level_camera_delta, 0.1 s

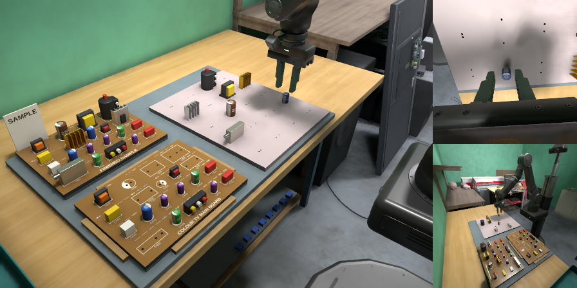R 196 443 857, 0 100 -1, -76 0 65, 32. Camera 1291, 1 60 80, 100 -1 0

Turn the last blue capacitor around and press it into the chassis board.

R507511511501500500500
